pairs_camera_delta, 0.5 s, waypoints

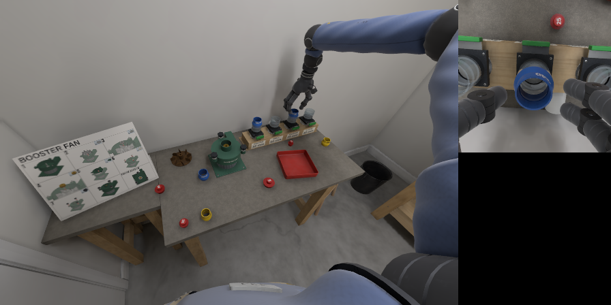R 381 -256 983, -1 66 75, -94 25 -24, 63, tips 0 -43 176, 15 42 178, -15 42 178. Base. Camera 1535, 0 -69 -73

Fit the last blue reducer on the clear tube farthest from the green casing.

position x=-79 y=+19 z=-57 rotation rx=-0.5 ry=+2.4 rz=+2.6 grip=+1 thumb thumb_x=+0 thumb_y=-1 thumb_z=+0 index index_x=+0 index_y=+1 index_z=+0 middle middle_x=+0 middle_y=+1 middle_z=+0 | base forward=+0 left=+0 turn_left=+0.0
